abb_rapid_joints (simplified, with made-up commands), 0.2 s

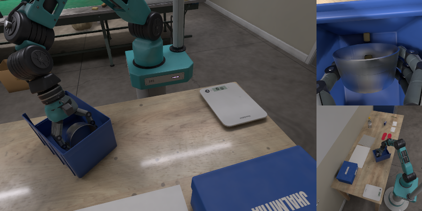R joints 46 41 97 -28 36 24, 465 -288 939, 30 24 -92, 62 -79 0, 78, tips 0 -49 122, 19 45 123, 0 43 123, -19 40 123. Camera 869 -121 1360, -74 13 -66, 22 97 -5
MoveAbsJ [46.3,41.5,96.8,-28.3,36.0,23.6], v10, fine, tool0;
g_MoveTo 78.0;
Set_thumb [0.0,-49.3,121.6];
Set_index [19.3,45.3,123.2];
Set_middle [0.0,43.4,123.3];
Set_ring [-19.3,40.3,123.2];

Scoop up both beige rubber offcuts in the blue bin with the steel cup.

MoveAbsJ [41.9,40.7,95.3,-20.1,39.5,23.5], v200, fine, tool0;
g_MoveTo 63.5;
Set_thumb [0.0,-13.3,117.7];
Set_index [19.3,26.3,122.9];
Set_middle [0.0,24.4,122.9];
Set_ring [-19.3,21.7,121.9];
